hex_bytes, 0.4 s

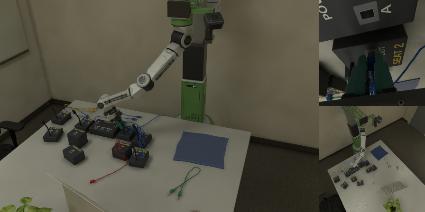R -297 1238 1796, 49 85 -21, 40 0 92, 14. Base. Camera 1314, -2 51 86, 100 3 0

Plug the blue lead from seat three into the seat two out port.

8437FC87D800800800FFF800800800
